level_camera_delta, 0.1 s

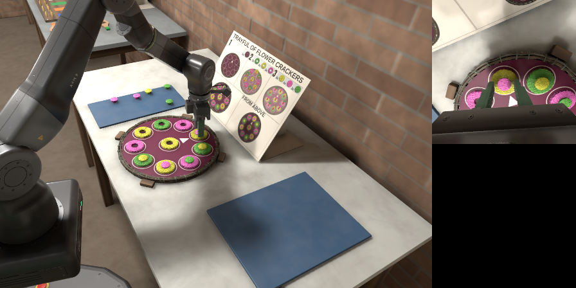R -26 698 932, 0 100 0, 25 0 -97, 38. Base. Camera 739, 3 63 77, 100 -4 0

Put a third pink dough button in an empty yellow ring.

R487475511500500500506 B500500500
